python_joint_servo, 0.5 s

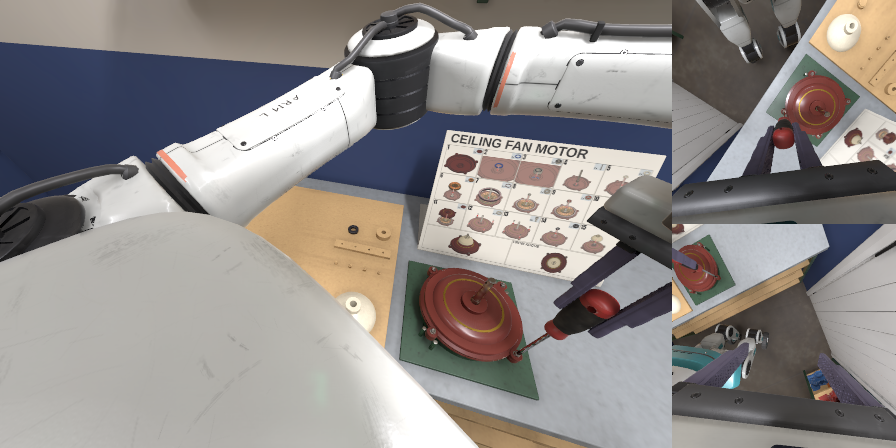R joints 18 132 14 105 -40 107 -159, 272 -380 430, 0 0 -100, 0 -100 0, 128. L joints 103 4 -88 77 102 -95 -119, 454 -40 221, 0 -1 -100, 22 98 -1, 31. Torso joints 357. Base. Head 49 46. Camera 122 61 527, 45 53 -72, 76 -65 0
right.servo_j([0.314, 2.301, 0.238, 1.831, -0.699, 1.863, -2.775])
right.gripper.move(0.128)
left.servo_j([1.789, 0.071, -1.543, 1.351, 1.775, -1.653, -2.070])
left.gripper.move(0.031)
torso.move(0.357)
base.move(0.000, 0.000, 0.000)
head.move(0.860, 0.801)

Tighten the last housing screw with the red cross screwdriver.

right.servo_j([0.314, 2.300, 0.237, 1.833, -0.700, 1.862, -2.774])
left.servo_j([1.836, 0.116, -1.548, 1.409, 1.822, -1.666, -1.951])
left.gripper.move(0.000)
head.move(0.858, 0.801)
